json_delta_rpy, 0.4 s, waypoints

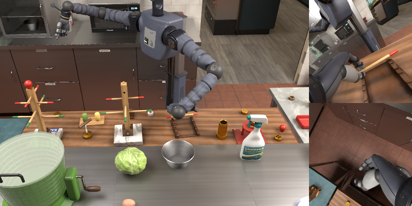R 573 -485 357, 69 35 -63, -30 -66 -69, 18, tips 15 23 124, 15 70 125, 7 43 74, -10 40 66, -21 39 59. L 244 434 59, -22 -26 -94, 43 84 -33, 6, tips 15 -36 125, 23 -57 125, 6 -57 126, -10 -41 59, -21 -41 54. Base. Camera 1162 1481 1127, -48 -66 -57, -80 60 -2

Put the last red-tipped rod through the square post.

{"right": {"position": {"x": 0.0, "y": -0.2, "z": -0.1}, "thumb": {"thumb_x": -0.1, "thumb_y": 0.6, "thumb_z": 0.1}, "index": {"index_x": 0.2, "index_y": -1.0, "index_z": 0.0}, "middle": {"middle_x": 0.0, "middle_y": 0.1, "middle_z": 0.2}, "ring": {"ring_x": 0.0, "ring_y": 0.0, "ring_z": -0.3}, "little": {"little_x": 0.2, "little_y": 0.0, "little_z": 0.0}}, "left": {"position": {"x": 89.1, "y": 30.7, "z": 92.0}, "rotation": {"roll": -0.6, "pitch": -1.6, "yaw": 23.8}, "grip": 0.00, "thumb": {"thumb_x": 0.9, "thumb_y": -7.6, "thumb_z": -2.0}, "index": {"index_x": -0.3, "index_y": 2.5, "index_z": -0.8}, "middle": {"middle_x": 0.5, "middle_y": 3.6, "middle_z": -1.2}, "ring": {"ring_x": -0.1, "ring_y": -0.1, "ring_z": -0.4}, "little": {"little_x": 0.9, "little_y": 0.3, "little_z": 0.4}}}
